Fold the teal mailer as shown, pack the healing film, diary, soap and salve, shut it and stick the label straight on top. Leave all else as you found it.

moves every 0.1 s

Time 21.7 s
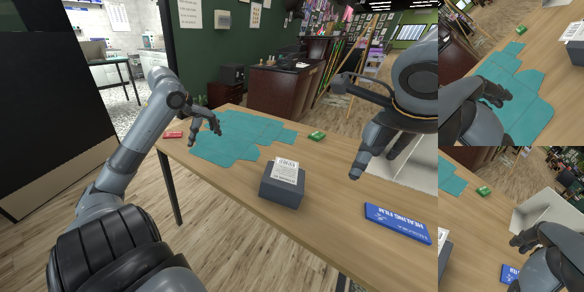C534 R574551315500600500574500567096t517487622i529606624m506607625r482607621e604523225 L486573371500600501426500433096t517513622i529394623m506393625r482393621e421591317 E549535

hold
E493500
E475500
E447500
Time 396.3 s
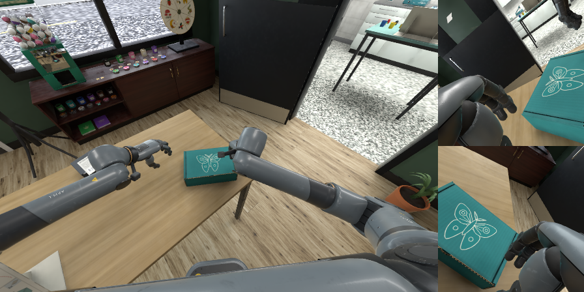C550 R516637344502599486485514598043t517517623i526577625m506577625r485577621e594601278 L438637347513597522450525417049t516486623i527420625m506420624r484419621e377577241 E494550

hold
hold
hold
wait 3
L501499500501500499500
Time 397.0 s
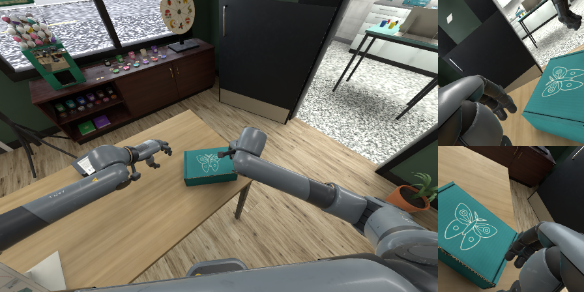C550 R516637344502599486486514598043t517517623i526577625m506577625r485577621e595601278 L439637347513597522449526418049t516486623i527420625m506420624r484419621e378577241 E494550

L504498502503502497500
L508496506505503494500e503507499
L511493511509504490500e505513498
L511488516513503486500e507517497
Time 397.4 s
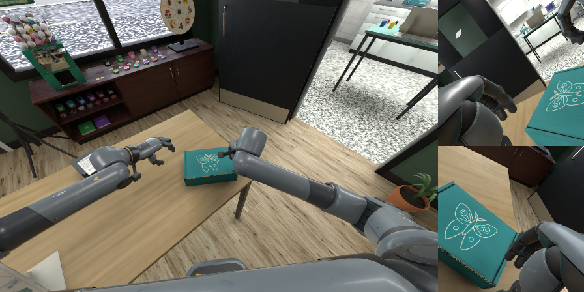C550 R516637344502599486486514598043t517517623i526577625m506577625r485577621e594601278 L442635350523593529449537422049t516486623i527420625m506420624r484419621e379580241 E494550

L507483521518501484500e509519496
L499479525523496483500e511522494
L486476529527489483500e513525493
L469477530529481484500e516527491
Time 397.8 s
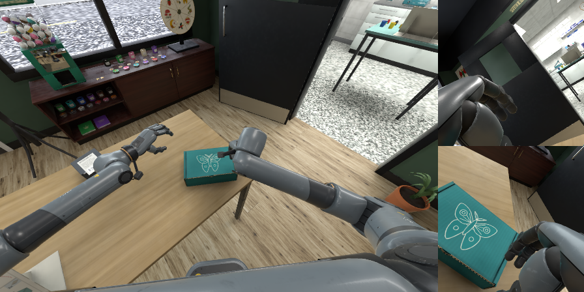C550 R516637344502599486486514598043t517517623i526577625m506577625r485577621e595601278 L440623364540566564470575441049t516486623i527420625m506420624r484419621e383588239 E494550

L450482529528471486500e519528490
L432493521524463490500e520528489
L418506509517456493500e521527487
L411522495508451495500e521524487
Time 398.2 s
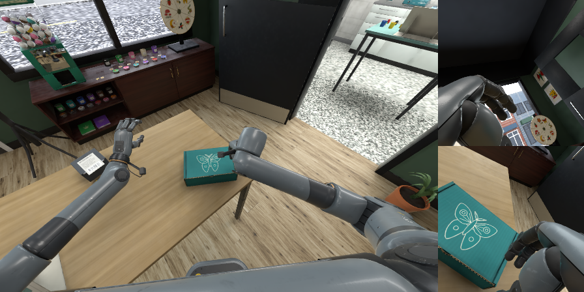C550 R516637344502599486486514598043t517517623i526577625m506577625r485577621e595601278 L407622370499537593510592463049t516486623i527420625m506420624r484419621e391600234 E494550

L412536480500450497500e521521488
L421545467493453498500e520519488
L434548459488458498500e519516489
L450546457486465497500e516512491
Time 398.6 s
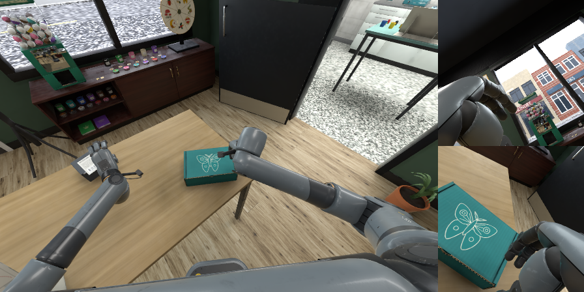C550 R516636344502599486486514598043t517517623i526577625m506577625r485577621e595601278 L375639356449546573534589468049t516486623i527420625m506420624r484419621e399607229 E494550

L466539461486473497500e512509493
L480528471489482498500
L490515484494490499500
hold
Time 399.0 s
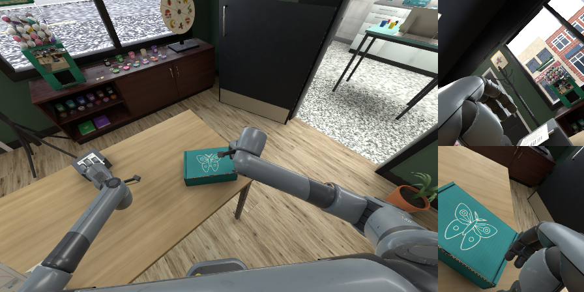C550 R516636344502599486486514598043t517517623i526577625m506577625r485577621e595601278 L364652342433557547547582467049t516486623i527420625m506420624r484419621e403610227 E494550

L500500500
hold
hold
L498506500t500496500i500504500m500504500r500504500
L495513500t500490500i499509500m500509500r501510500
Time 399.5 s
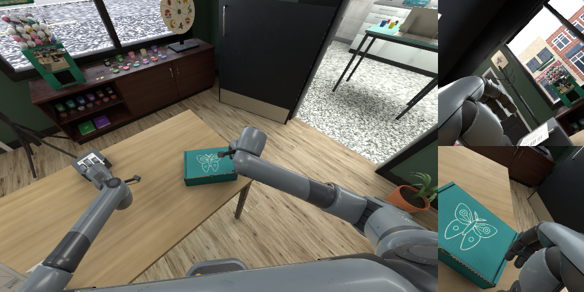C550 R516636344502599486486514598043t517517623i526577625m506577625r485577621e594601278 L364653342433557547547582467047t516485623i526421625m506421624r484420621e404611227 E494550

L492519501t500497500i500501500m500500501r501506500
L490522502t501491499i500504499m500501500r500505500
L487518505t500498500i500505500m500504500r500504500
L485511508t500497500i500505500r500505500
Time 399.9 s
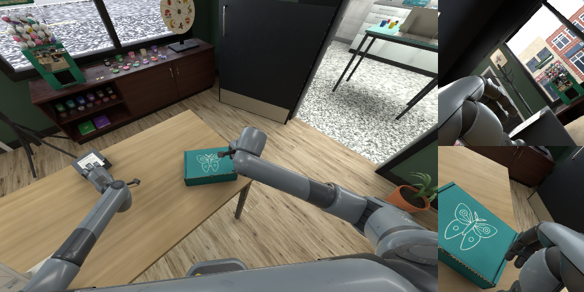C550 R516636344502599486486514598043t517517623i526577625m506577625r485577621e595601278 L360661343433557547547582467033t517477623i526428624m506426625r485429621e405612232 E494550

L485505510t500498501i500504501m500505500
L485502510t500496500i500502500m500501500
L488500508t501488497i499507498m500504499
L492500506t500499500i500502500m500501500
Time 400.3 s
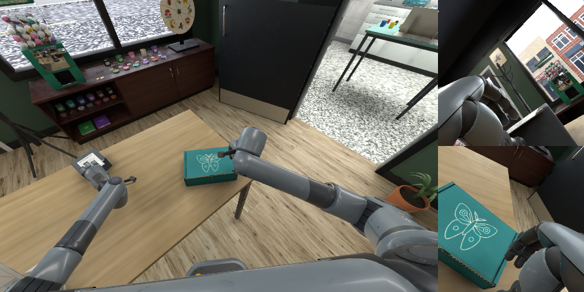C550 R516636344502599486486514598043t517517623i526577625m506577625r485577621e595601278 L353663347433557547547582467023t517472623i525433624m506431624r486432621e405611238 E494550

L496500503t500503501i500499500m500501500
hold
hold
hold
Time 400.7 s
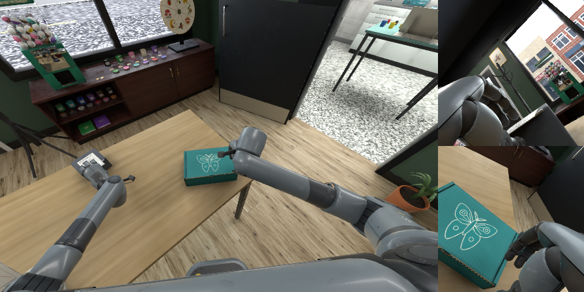C550 R516636344502599486486514598043t517517623i526577625m506577625r485577621e595601278 L352663347433557547547582467026t517474624i525432624m506432624r486432621e405611239 E494550

hold
hold
R500499500
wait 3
Lt500495500i500504500m500505500r501506500
hold
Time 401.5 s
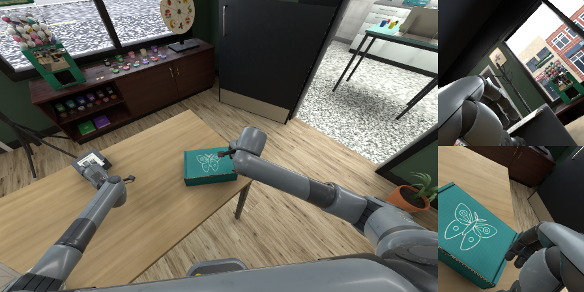C550 R516636344502599486486514598043t517517623i526577625m506577625r485577621e595600278 L352663347433557547547582467024t517473624i525433624m506433625r486433621e405611239 E494550

Lt500495500i500504500m500505500r501506500
Lt500495500i500504500m500505500r501506500
Lt500495500i500504500m500505500r501506500
Lt500495500i500504500m500505500r501506499
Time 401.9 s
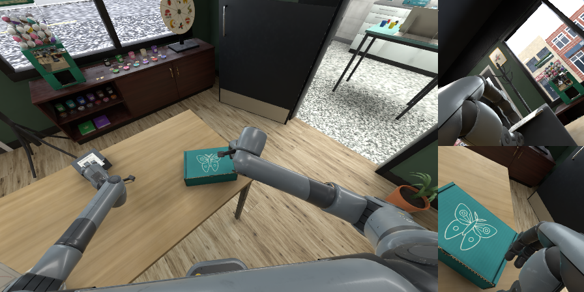C550 R516636344502599486486514598043t517517623i526577625m506577625r485577621e595600278 L352663347433557547547582467011t517466624i525439624m506440625r486442621e405611239 E494550

Lt500495500i500504500m500505500r501506499
Lt500495500i500504500m500505500r500505500
Lt500494500i500504500m500501500
Lt500498499i500504500m500500499r500499500
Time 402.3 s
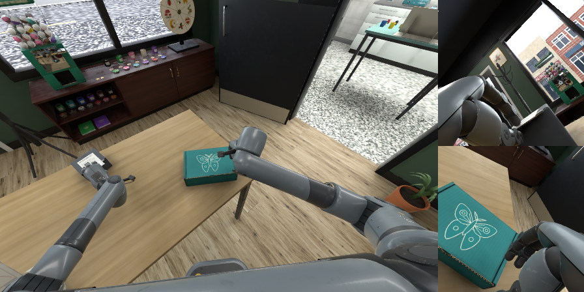C550 R516636344502599486486514598043t517517623i526577625m506577625r485577621e594601279 L352663347433557547547582467004t517464625i524444625m506443626r487446622e405611239 E494550

Li500505500
Lt500494498i500501499m500502499r500503499
Lt501488497i500502498m500504499r500502499
Lt502483495i500504498m500505499r500502499
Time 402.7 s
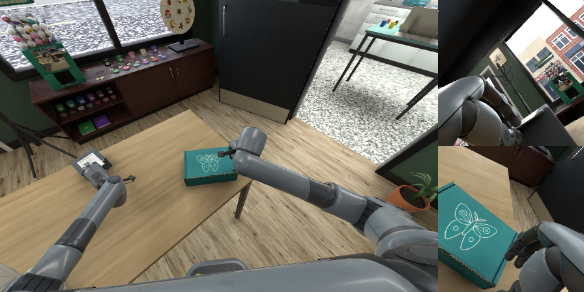C550 R516636344502599486486514598043t517517623i526577625m506577625r485577621e594600279 L352663347433557547547582467002t517462624i524445624m506443625r487446622e405611239 E494550

Lt502483495i499507498m500506498r500503499
L499501500t502486495i499508497m500507497r500504498
L500498500t502488496
L501494499
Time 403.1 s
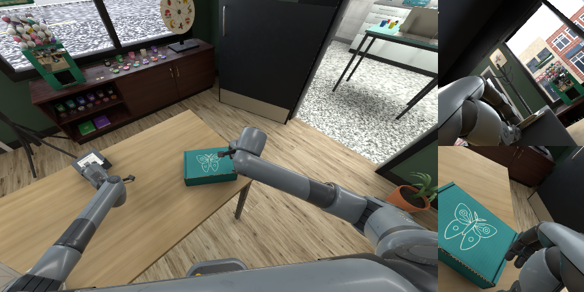C550 R516636344502599486486514598043t517517623i526577625m506577625r485577621e594601278 L352662347433557547547582467000t517459623i524445624m506444625r487446621e404611238 E494550

L503488497
L505481496e492495489
L505474495r500501500
L505471496
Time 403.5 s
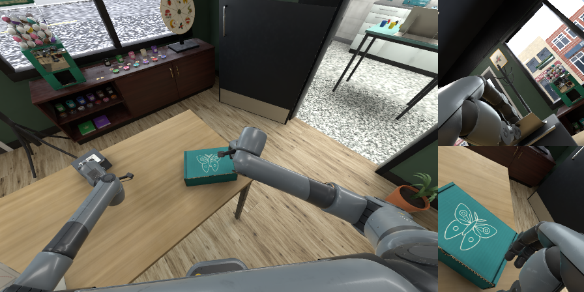C550 R516636344502599486486514598043t517517623i526577625m506577625r485577621e595600278 L354656347433557547547582467000t517458623i524446624m506445624r487449620e402609233 E494550

L504470497
L504470497
L503473497
L503479497
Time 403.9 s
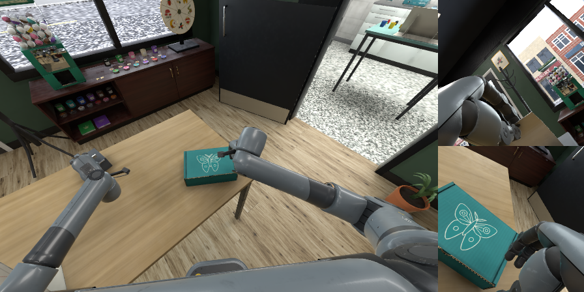C550 R516636344502599486486514598043t517517623i526577625m506577625r485577621e595601278 L356642345433557547547582467000t517458623i524446624m506445624r487449620e399607227 E494550

L502487498
hold
hold
hold
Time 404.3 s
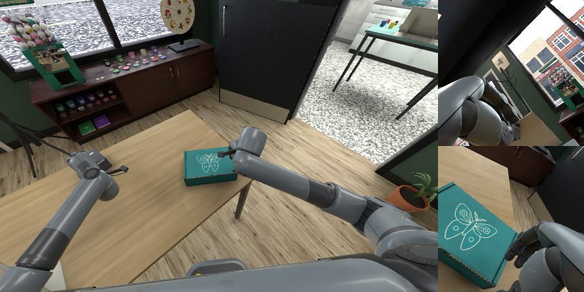C550 R516636344502599486486514598043t517517623i526577625m506577625r485577621e594601278 L356638345433557547547582467000t517458623i524446624m506445624r487449620e398606226 E494550

hold
R499501505500494500500t500499500i500501500m500501500r500501500 L510499501500501500500
R497502512500488500500 L521499502500503501500
R496502520501481501500 L534500504501506501500
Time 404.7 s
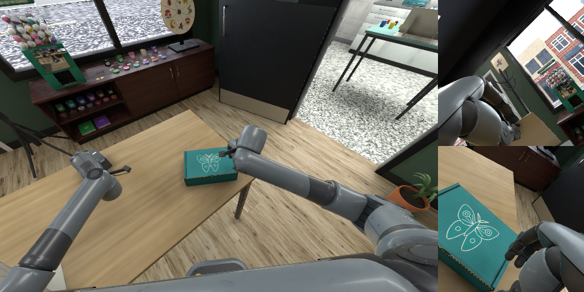C550 R515637347504599487477514596044t517516623i526577624m506577625r485577621e595599280 L361638345434557549546582466000t517458623i524446624m506445624r487449620e399607226 E494550

R495503524501476501500 L543501506502508501500e504504498
R496504525501473501500 L548500506502509501500
R496504525501471502500 L550500506502509501500
R497504523501471502500 L551500506501510500500
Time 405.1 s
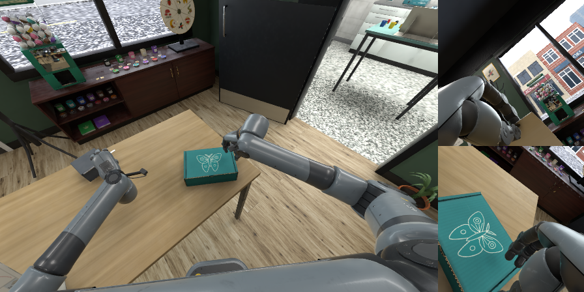C550 R513638357507599490441512580045t517516623i526577624m506578625r485578621e595593287 L381638348440555558540584463000t517458623i524446624m506445624r487449620e402609225 E494550

R499504522501471501500 L551500505501510501500t501490497m500505497
R501504520501471501500 L550500504502509501500
R502503518501473502500 L550500504502509501500
R502502514501479502500 L551500504502509501500e508505505
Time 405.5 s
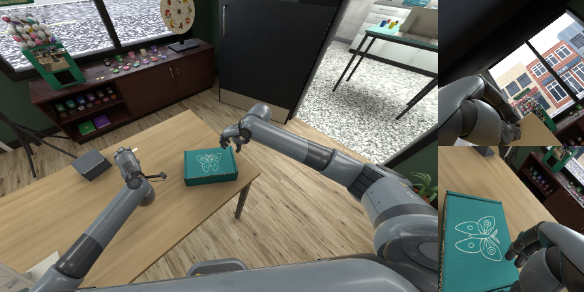C550 R513640366509599494415510552045t517516623i526577624m506578625r485578621e592587294 L401638351447553566534585460000t517458623i524446624m506445624r487449620e406612226 E494550

R502501509501486501500 L551499503502509501500
R501500505501493500500 L551499502502510500500
R500500501500498500500 L550500502502510500500
L550500501502509501500
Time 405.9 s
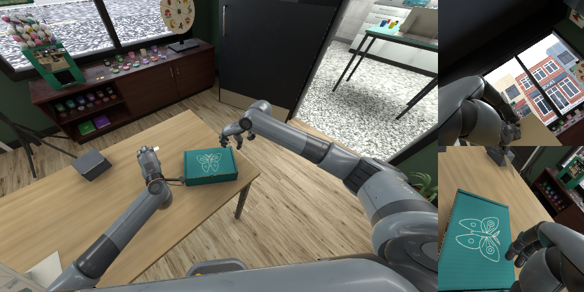C550 R513641369508600497407509536045t517516623i526577624m506578625r485578621e591586297 L426638354457550575527586457000t517458623i524446624m506445624r487449620e411615229 E494550

R500499500500500500500 L550500501501509501500
L551500501501509501500e511505510
L551500500502509501500e512505512
L550500499502509501500e514505511
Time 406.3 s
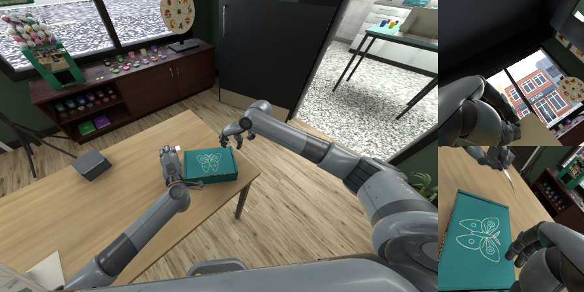C550 R513640369508600497407509536045t517516623i526577624m506578625r485578621e591586297 L449638355467548581519588456000t517458623i524446624m506445624r487449620e417617233 E494550

L550500498501509500500e515505510
L551499498502509500500e516505511
L551500498502509501500e517504511
L550501498501509501500e517503512
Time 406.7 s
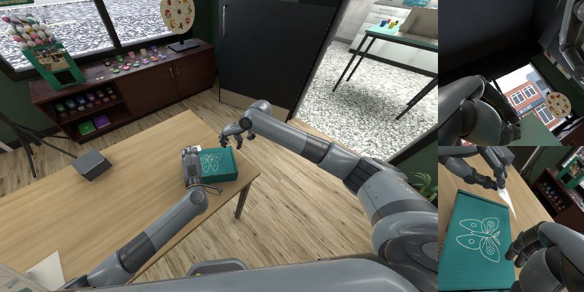C550 R513640369508600497407509536045t517516623i526577624m506578625r485578621e591586297 L469638355476546586514589456000t517458623i524446624m506445624r487449620e424620238 E494550

L548501497501509501500
L542504499502508501500
L533508501503506501500
R500500500 L520509502503504500500
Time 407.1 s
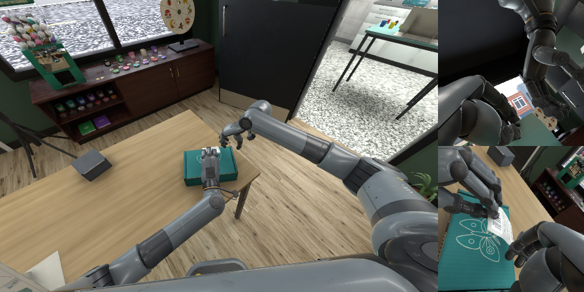C550 R513640369508600497407509536045t517516623i526577624m506578625r485578621e591586297 L490640355486543589506590458000t517458623i524446624m506445624r487449620e432621243 E494550

L509510503502502500500
L502506502
hold
hold
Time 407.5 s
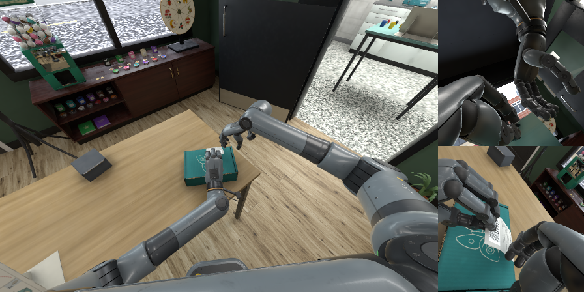C550 R513641369508600497407509536045t517516623i526577624m506578625r485578621e591586297 L493643356488541590505591459000t517458623i524446624m506445624r487449620e434621245 E494550

hold
L500500500
R498501500 L500502500
R495503499 L499505499
R491505498 L498508498
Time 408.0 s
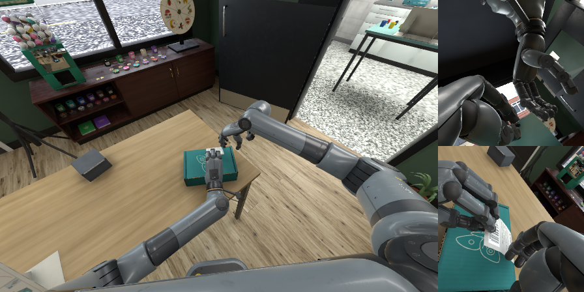C550 R512641369508600497407509536045t517516623i526577624m506578625r485578621e590586297 L493644355488541590506591459000t517458623i524446624m506445624r487449620e434621245 E494550

R487507498 L497510497500501500500
R484509498 L497511497
R483510498 L498512497
R485510497 L500512497
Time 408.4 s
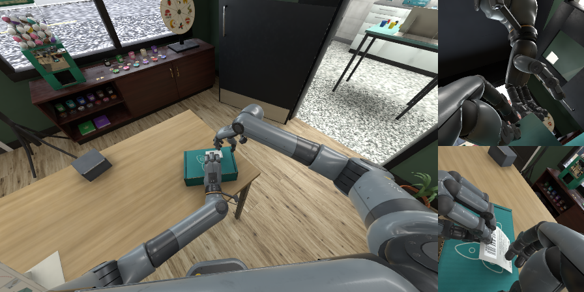C550 R506645368508600496407509536045t517516623i526577624m506578625r485578621e586588298 L492649354488541590505591459000t517458623i524446624m506445624r487449620e434621245 E494550

R486511497 L501511497499500500500
R488513497 L501511496498500500500t502491497m500506497
R490514498 L501511494496500500500e499500499
R492516497 L501510494496500499500
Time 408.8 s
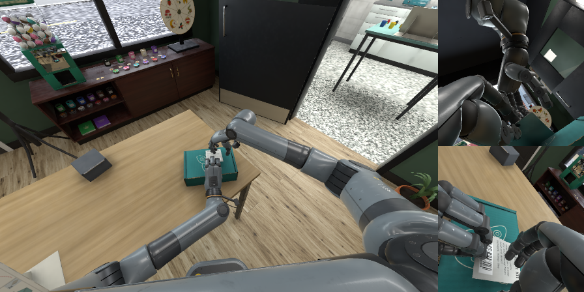C550 R501650367508600496407509536045t517516623i526577624m506578625r485578621e581591298 L492654352489544589505590456000t517458624i524446624m506446624r487449620e434621244 E494550

R493516498 L500507496497500499500
R496515498 L500505497498500500500
R499513498
R500512499
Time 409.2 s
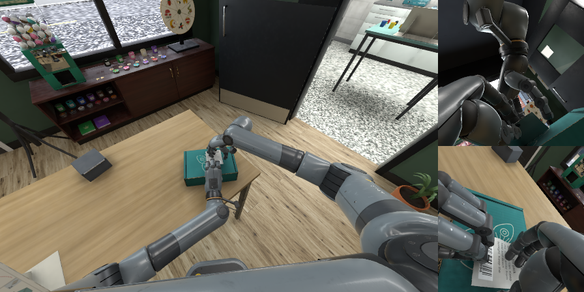C550 R499656366508600496407509536045t517516623i526577624m506578625r485578621e579593298 L492656351489547588506588454000t517458624i524446624m506446624r487449620e434621243 E494550

R500510499
R501510498
Ri500503501
Ri500504501
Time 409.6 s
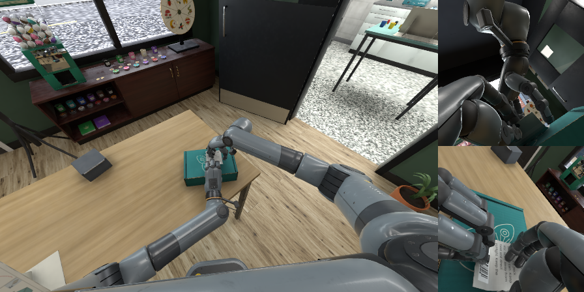C550 R498658367507600497407507536043t517516623i526575624m506577624r485578621e579594298 L492657351489547588506588454000t517459624i524446624m506446624r487449620e434621244 E494550

hold
Ri500505501
Ri500506501m500502500 Lt501494498i500503499m500502499
Ri501506502 Lt499500500i500500501m500501500
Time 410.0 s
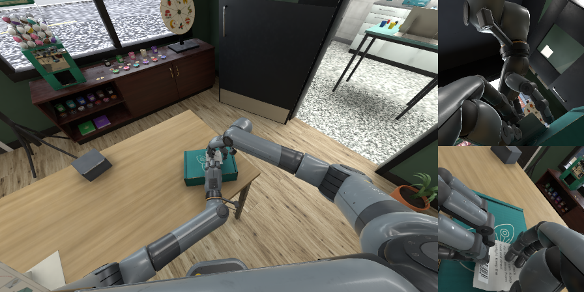C550 R498658367506600497407507536043t517516623i526575624m506577624r485578621e579594298 L492657351489547588506588454000t517460624i524446624m506446624r487449620e434621244 E494550

Ri501507502m500502501 Lt500501500i500499500m500499500r500499500
Lt500501500i500498500m500498500r500498500
Ri501508501 Lt501500499i500497499m500496500r500497500
Lt501500499i500496500m500496500r500496500
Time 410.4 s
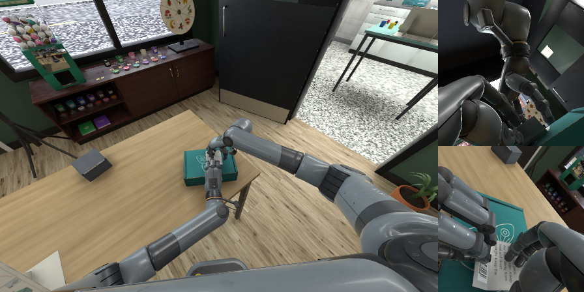C550 R498658367506600498407507536044t517516623i526575625m506578624r485578621e579594298 L492656351489547588506588454004t516465625i524445624m506444624r487447620e434621244 E494550

Ri501508501 Lt501507498i501491500m500491500r499491500
Ri501509501 Lt501507498i501492501m500493501r499491501
Lt501505498i500496501
Ri501510500 Li500499501r500497501
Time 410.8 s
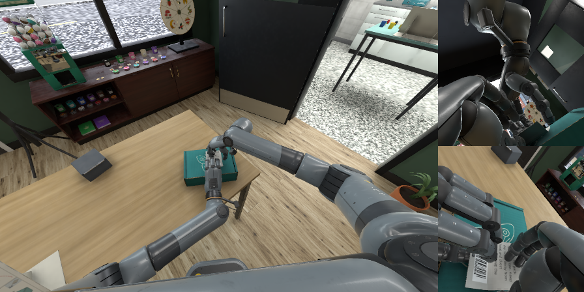C550 R498658367506600498407507536044t517516623i526575625m506578624r485578621e579594298 L492656351489546588506589454021t517474623i525436624m506436624r486437621e434621244 E494550

hold
L501499499t500498499r500499500
L501498497t500497500
L501498494t500496500
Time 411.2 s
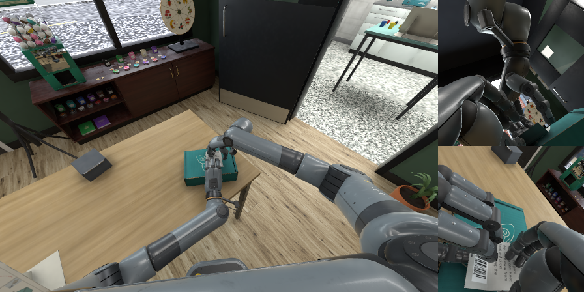C550 R498658367507600498407507536045t517516623i526578625m506578624r485578621e579594298 L492656351489546588506589454022t517475623i525436625m506436625r486436621e434621244 E494550

Rm500501501 L502497488t500495500
R502508499 L503496482t500494500
L503496478t501494499
L503496476t501493499
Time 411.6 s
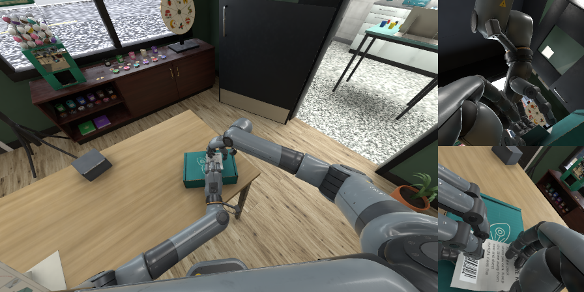C550 R498658366506600497407507536045t517516623i527580625m506576624r485578621e579594297 L493655345489546588506589454022t516474624i525436625m506436625r486436621e433622239 E494550

R503507500i500504500m500504501 L496495476498502500500t501492498
R503506500i500504501 L485492480497504499500t501492498
R503504500i500503501m500504501 L471490485496507499500t501492498e458490482
R502501500 L459487489495509500500e446482484
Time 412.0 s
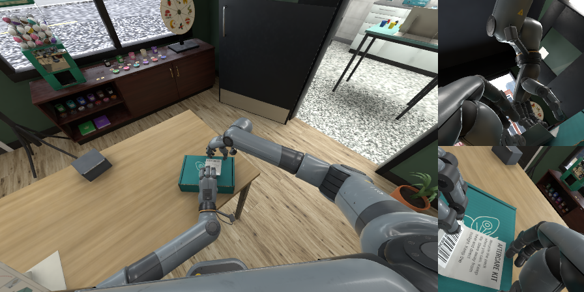C550 R498657366506600497407507536049t517516623i527583625m506579625r485578621e579594298 L487652337494549587503587451016t518469623i525436625m506436625r486436621e422620232 E494550

R501499499i500498500m500499500 L452486493495510501500t499498499e443474485
R501497499i500496500m500498499 L452486496495510500500t499501500e446469488
R501496500i500495500m500498499 L460487496495508500500t499502500
R501495500i500496499 L472490496497506500500t499503501
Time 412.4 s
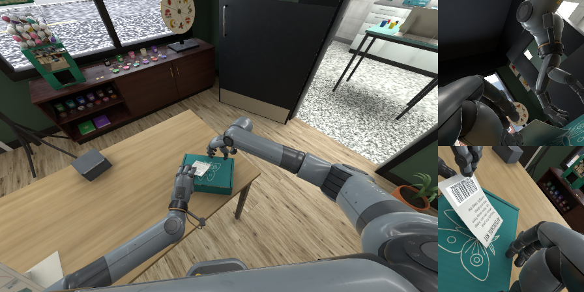C550 R499656365508600497407509536047t517516623i527581625m506578625r485578621e580593297 L470647334505555583497583445014t517467622i525436625m506436625r486436621e400607225 E494550

L483494498498504500500
L492498500t499502501
L498500500t500502500
hold
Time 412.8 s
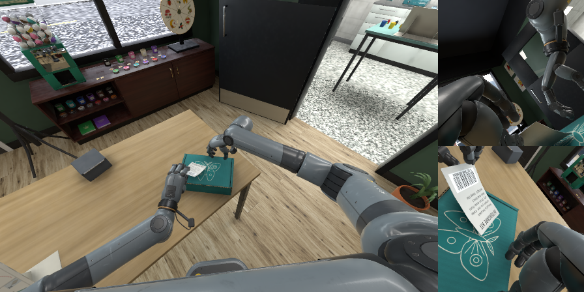C550 R499655365508600497407509536046t517516623i526578624m506578624r485578621e580593298 L463644334509558581494582443017t516470624i525436625m506436625r486436621e395603225 E494550

Lt500501500
hold
hold
L499501500
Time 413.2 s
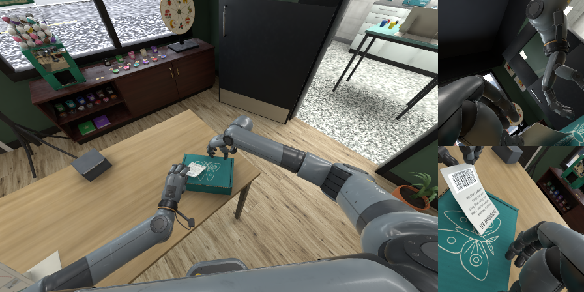C550 R499655366508600497407509536046t517516623i526578624m506578624r485578621e580593298 L463644334509558581494582443018t516471623i525436625m506436625r486436621e395603225 E494550

hold
hold
hold
hold
